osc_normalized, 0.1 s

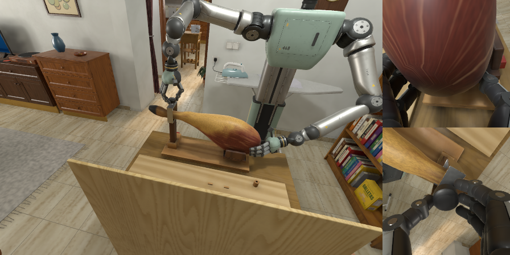R 447 -578 342, 0 -1 -100, 57 -82 1, 32, tips 0 -26 145, 23 20 146, 0 24 147, -23 21 146. L 442 -138 113, 24 -92 -31, -93 -13 -33, 83, tips 0 52 144, 23 -61 147, 0 -49 147, -23 -28 146. Base. Camera 1204 -298 746, -79 -18 -59, -25 97 4

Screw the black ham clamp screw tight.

[0.005, -0.005, 0.000, 0.003, 0.002, 0.025, 0.55, 0.000, -0.013, 0.006, 0.000, -0.006, 0.000, 0.000, 0.013, 0.006, 0.000, 0.000, 0.000, 0.000, 0.000, 0.000, 0.000, 0.000, 0.000, -0.09, 0.000, 0.000, 0.000, 0.000, 0.000, 0.000, 0.000, 0.000, 0.000, 0.000, 0.000, 0.000, 0.000, 0.000, 0.000]
